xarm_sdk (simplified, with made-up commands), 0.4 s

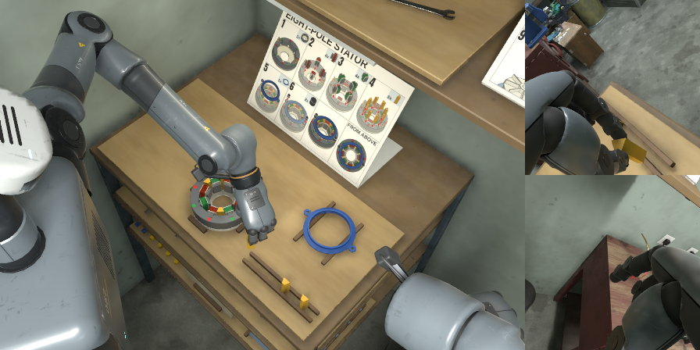R 555 -243 494, 0 0 -100, 100 0 0, 71, tips 17 -13 122, 29 105 124, 6 44 75, -13 40 67. L 396 172 135, 1 0 -100, -15 99 0, 1, tips 16 -32 123, 24 -55 125, 6 -45 64, -14 -42 56. Base. Camera 241 -393 1200, 17 55 -82, 95 -31 -1
right.set_servo_cartesian([554.9, -243.3, 494.2, -180.0, 0.0, 90.0])
right.set_gripper_position(628)
right.move_thumb(16.8, -13.0, 121.8)
right.move_index(29.0, 104.9, 123.5)
right.move_middle(5.6, 44.1, 75.4)
right.move_ring(-13.1, 39.8, 67.3)
left.set_servo_cartesian([396.4, 172.2, 134.7, -179.9, 0.3, -171.4])
left.set_gripper_position(7)
left.move_thumb(16.0, -32.4, 123.0)
left.move_index(24.2, -54.5, 124.8)
left.move_middle(5.6, -44.7, 63.9)
left.move_ring(-13.5, -42.4, 56.2)
base.move(0.0, 0.0, 0.0)

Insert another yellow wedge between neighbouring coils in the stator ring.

right.set_servo_cartesian([554.6, -243.1, 494.5, -180.0, 0.0, 90.0])
right.move_thumb(16.8, -12.7, 121.9)
right.move_index(29.1, 104.9, 123.5)
right.move_middle(5.6, 44.1, 75.3)
right.move_ring(-13.1, 39.7, 67.6)
left.set_servo_cartesian([352.9, 263.6, 135.2, -179.3, -0.2, -204.2])
left.set_gripper_position(0)
left.move_thumb(19.4, -44.5, 119.3)
left.move_index(23.2, -40.7, 118.9)
left.move_middle(5.6, -44.8, 63.8)
left.move_ring(-13.3, -42.0, 56.9)
